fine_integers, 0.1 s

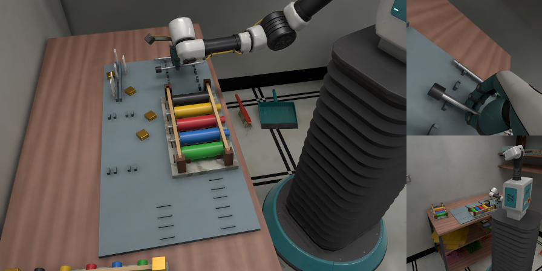R 436 -543 876, 0 0 -100, -34 -94 0, 5, tips 15 36 124, 24 55 126, 7 56 125, -10 42 56, -22 42 51. Base. Camera 873 416 1621, -34 -59 -73, -86 50 -1
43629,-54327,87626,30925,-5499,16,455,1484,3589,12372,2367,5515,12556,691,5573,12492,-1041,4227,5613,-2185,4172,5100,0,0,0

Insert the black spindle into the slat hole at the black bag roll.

43715,-54331,88816,30931,-5497,17,0,1692,5080,11841,2222,4666,12250,563,4901,12121,-1064,4249,5601,-2139,4173,5082,14,6,-2
